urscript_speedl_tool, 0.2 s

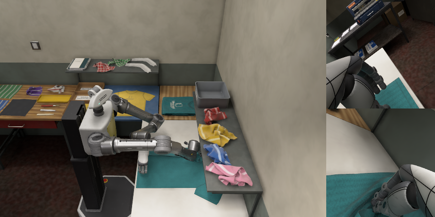R 301 1454 1317, 7 100 5, 77 -8 63, 0, tips 18 46 135, 27 54 136, 7 55 136, -11 52 132. L -143 1383 1126, 0 100 0, 1 0 100, 30, tips 15 -28 134, 25 -74 135, 7 -74 135, -11 -74 132. Base. Camera 1485, 0 61 80, 100 0 0

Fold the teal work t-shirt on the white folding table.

speedl(in_tool([-0.017, -0.008, -0.055, -0.36, 0.01, 0.00]), a=5) # right
rq_move(254) # right
set_thumb([0.000, 0.000, 0.000]) # right
set_index([0.000, 0.000, 0.000]) # right
set_middle([0.000, 0.000, 0.000]) # right
set_ring([0.000, 0.000, 0.000]) # right
speedl(in_tool([0.000, -0.002, 0.000, 0.00, 0.00, 0.00]), a=5) # left
rq_move(182) # left
set_thumb([0.000, 0.000, 0.000]) # left
set_index([0.000, 0.000, 0.000]) # left
set_middle([0.000, 0.000, 0.000]) # left
set_ring([0.000, 0.000, 0.000]) # left
set_base([0.000, 0.000, 0.00])
